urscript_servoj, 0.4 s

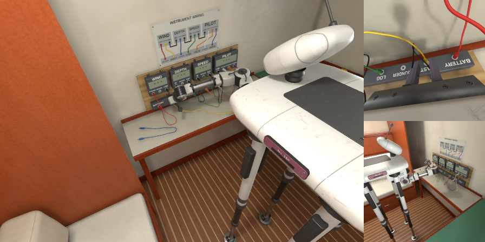R joints 28 101 -94 106 60 -77 84, 823 205 899, 63 0 -78, 0 100 0, 25. Torso joints 565. Base. Camera -185 524 1705, 69 -24 -68, -42 -90 -11
servoj([0.4910, 1.7545, -1.6373, 1.8533, 1.0471, -1.3423, 1.4705])
rq_move(198)
set_torso([0.565])
set_base([0.000, 0.000, 0.0000])

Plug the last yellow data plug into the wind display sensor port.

servoj([0.5480, 1.7973, -1.6052, 2.1638, 1.0556, -1.4754, 1.6980])
